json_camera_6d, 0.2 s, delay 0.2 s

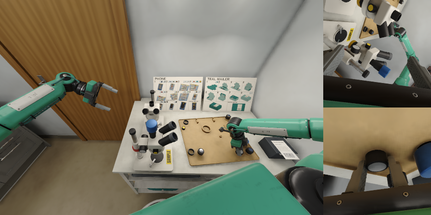R 497 278 682, 38 86 34, 65 -51 56, 37. L -270 -38 579, 86 39 32, 49 -78 -38, 110. Base. Camera 691, 0 -74 -68
{"right": {"position": [0.497, 0.278, 0.682], "rotation": [-0.654, -0.009, 0.756, 0.651, -0.515, 0.557], "gripper": 0.037}, "left": {"position": [-0.270, -0.038, 0.579], "rotation": [-0.097, -0.486, 0.869, 0.495, -0.781, -0.381], "gripper": 0.110}, "base": [0.000, 0.000, 0.000]}

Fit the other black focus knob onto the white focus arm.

{"right": {"position": [0.492, 0.257, 0.666], "rotation": [-0.663, -0.016, 0.748, 0.651, -0.506, 0.566], "gripper": 0.025}, "left": {"position": [-0.270, -0.038, 0.579], "rotation": [-0.097, -0.485, 0.869, 0.495, -0.781, -0.381], "gripper": 0.110}, "base": [0.000, 0.000, 0.000]}
